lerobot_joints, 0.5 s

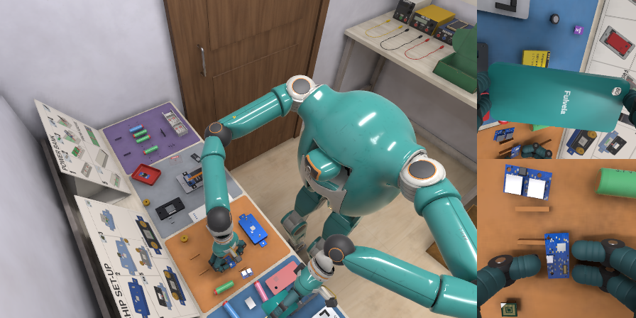R joints 88 32 -72 75 87 -75 60, 530 -6 6, 0 19 -98, 100 -1 0, 25, tips 0 -22 130, 12 20 130, -12 20 130. L joints 86 77 -73 127 -125 69 83, 516 217 129, 61 -4 -79, 79 8 61, 120, tips 0 70 145, 12 -66 147, -12 -68 147. Torso joints 466. Base. Camera 736 304 1008, -39 -50 -78, -79 62 0
{"right_j1.pos": 87.9, "right_j2.pos": 32.4, "right_j3.pos": -72.4, "right_j4.pos": 75.0, "right_j5.pos": 87.0, "right_j6.pos": -75.4, "right_j7.pos": 59.9, "right_grip.pos": 20, "right_thumb_x.pos": 0.0, "right_thumb_y.pos": -21.6, "right_thumb_z.pos": 129.6, "right_index_x.pos": 11.5, "right_index_y.pos": 20.2, "right_index_z.pos": 130.3, "right_middle_x.pos": -11.5, "right_middle_y.pos": 20.3, "right_middle_z.pos": 130.3, "left_j1.pos": 86.1, "left_j2.pos": 77.1, "left_j3.pos": -72.5, "left_j4.pos": 127.4, "left_j5.pos": -125.4, "left_j6.pos": 69.0, "left_j7.pos": 83.4, "left_grip.pos": 95, "left_thumb_x.pos": 0.0, "left_thumb_y.pos": 70.0, "left_thumb_z.pos": 145.2, "left_index_x.pos": 11.5, "left_index_y.pos": -65.6, "left_index_z.pos": 147.3, "left_middle_x.pos": -11.5, "left_middle_y.pos": -67.9, "left_middle_z.pos": 146.8, "t1.pos": 465.8, "forward.pos": 0.0, "left.pos": 0.0, "turn_left.pos": 0.0}

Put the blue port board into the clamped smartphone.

{"right_j1.pos": 87.7, "right_j2.pos": 32.0, "right_j3.pos": -72.5, "right_j4.pos": 74.4, "right_j5.pos": 86.7, "right_j6.pos": -75.1, "right_j7.pos": 59.7, "right_grip.pos": 15, "right_thumb_x.pos": 0.0, "right_thumb_y.pos": -16.7, "right_thumb_z.pos": 129.6, "right_index_x.pos": 11.5, "right_index_y.pos": 15.2, "right_index_z.pos": 130.3, "right_middle_x.pos": -11.5, "right_middle_y.pos": 15.3, "right_middle_z.pos": 130.3, "left_j1.pos": 86.1, "left_j2.pos": 77.1, "left_j3.pos": -72.5, "left_j4.pos": 127.4, "left_j5.pos": -125.4, "left_j6.pos": 69.0, "left_j7.pos": 83.4, "left_grip.pos": 83, "left_thumb_x.pos": 0.0, "left_thumb_y.pos": 57.5, "left_thumb_z.pos": 148.2, "left_index_x.pos": 11.5, "left_index_y.pos": -54.7, "left_index_z.pos": 149.4, "left_middle_x.pos": -11.5, "left_middle_y.pos": -59.9, "left_middle_z.pos": 148.7, "t1.pos": 465.9, "forward.pos": 0.0, "left.pos": 0.0, "turn_left.pos": 0.0}
